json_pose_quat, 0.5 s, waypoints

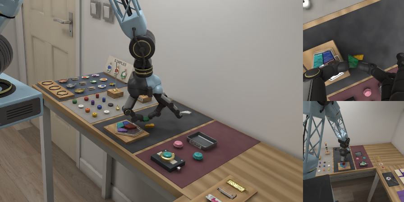R 453 -322 39, 16 -3 -99, 84 -53 15, 17, tips 0 -22 158, 30 116 164, 0 18 160, -30 116 164. Base. Camera -342 -931 539, 74 55 -39, 63 -77 9
{"arm": {"position": [0.453, -0.322, 0.039], "rotation": [0.050, 0.871, 0.484, 0.063], "gripper": 0.017, "thumb": [0.000, -0.022, 0.158], "index": [0.030, 0.116, 0.164], "middle": [0.000, 0.018, 0.160], "ring": [-0.030, 0.116, 0.164]}, "base": [0.000, 0.000, 0.000]}

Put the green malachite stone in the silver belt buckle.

{"arm": {"position": [0.402, -0.333, 0.034], "rotation": [-0.027, 0.736, 0.674, 0.055], "gripper": 0.002, "thumb": [0.000, -0.021, 0.157], "middle": [0.000, 0.015, 0.159]}}
